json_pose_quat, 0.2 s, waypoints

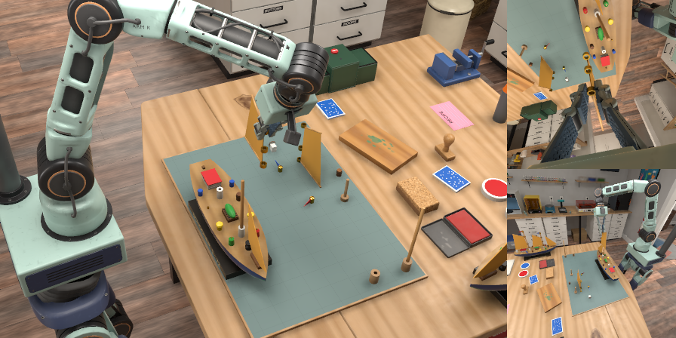R 427 -105 388, 4 50 -87, -100 6 -1, 14. Base. Camera -90 -999 1254, 35 64 -69, 89 -46 3
{"arm": {"position": [0.427, -0.105, 0.388], "rotation": [0.190, -0.663, 0.703, 0.174], "gripper": 0.014}, "base": [0.000, 0.000, 0.000]}

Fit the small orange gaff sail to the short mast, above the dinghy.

{"arm": {"position": [0.386, -0.113, 0.392], "rotation": [0.187, -0.664, 0.701, 0.181], "gripper": 0.000}}
